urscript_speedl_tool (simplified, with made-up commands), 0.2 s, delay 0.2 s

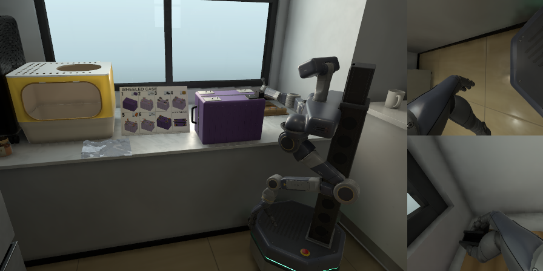R 532 643 2266, -24 53 81, 96 0 28, 28, tips 14 24 124, 23 66 125, 6 67 125, -10 43 56, -22 42 51. L 327 963 1072, 24 86 -45, 79 -44 -42, 96, tips 15 12 123, 21 -106 124, 4 -106 125, -13 -107 122, -28 -104 102. Base. Camera 1392, 1 41 91, 100 -3 0

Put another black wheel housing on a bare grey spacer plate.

right: speedl(in_tool([0.002, -0.010, 0.000, -0.01, 0.00, -0.02]), a=5)
right: rq_move(220)
right: set_thumb([0.000, 0.000, 0.000])
right: set_index([0.000, 0.000, 0.000])
right: set_middle([0.000, 0.000, 0.000])
right: set_ring([0.000, 0.000, 0.000])
right: set_little([0.000, 0.000, 0.000])
left: speedl(in_tool([-0.003, -0.006, 0.003, -0.01, 0.01, 0.01]), a=5)
left: rq_move(0)
left: set_thumb([0.000, 0.000, 0.000])
left: set_index([0.000, 0.000, 0.000])
left: set_middle([0.000, 0.000, 0.000])
left: set_ring([0.000, 0.000, 0.000])
left: set_little([0.000, 0.000, 0.000])
set_base([0.006, 0.006, 0.00])
